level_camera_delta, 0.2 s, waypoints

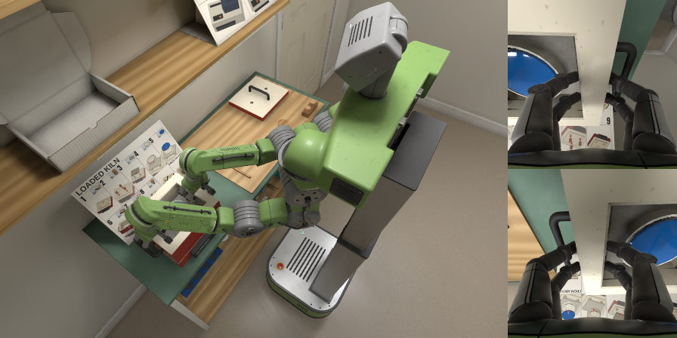R -258 968 571, -21 97 15, -58 0 -81, 35, tips 18 -25 146, 18 25 147, -18 25 147, -18 -25 146. L -383 969 398, -22 96 15, -58 0 -81, 35, tips 19 26 147, 18 -25 146, -18 -25 146, -18 26 147. Base. Camera 1116, -3 82 57, 100 3 0

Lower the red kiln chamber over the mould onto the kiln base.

R501501500500501500515t500492500i500508500m500509500r500492500 L501501500499500499516t500508500i500492500m500492500r500508500 B500500500
